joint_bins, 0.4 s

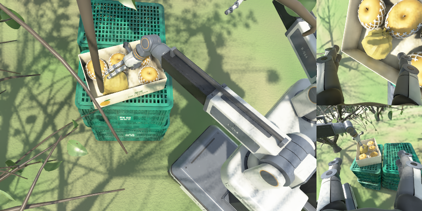R joints 33 89 147 70 -96 4, 629 -279 1047, 43 84 -34, 86 -49 -12, 126, tips 0 -75 146, 12 74 147, -12 74 147. L joints -5 80 219 -28 -65 94, 756 213 820, 32 40 -86, -10 -89 -45, 126, tips 0 77 144, 12 -76 146, -12 -75 145. Torso joints 633. Camera 285 604 1847, 20 -35 -91, -71 -70 12

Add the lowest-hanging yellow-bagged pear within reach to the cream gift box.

128 128 128 128 128 128 255 128 128 128 128 128 128 128 128 128 126 144 120 131 113 122 255 128 128 128 128 128 128 128 128 128 128
